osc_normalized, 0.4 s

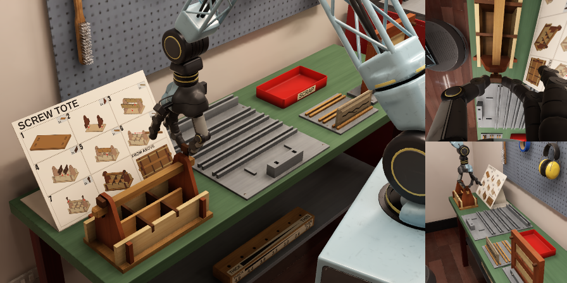R 667 -133 179, 2 0 -100, 97 -25 2, 19, tips 0 -23 175, 30 95 176, 0 19 178, -30 108 170. Camera -74 1000 1043, 43 -73 -54, -86 -50 0

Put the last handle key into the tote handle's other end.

[0.002, 0.000, -0.067, 0.000, 0.000, 0.000, 0.95, 0.000, 0.000, 0.000, 0.000, 0.000, 0.000, 0.000, 0.000, 0.000, 0.000, 0.000, 0.000]
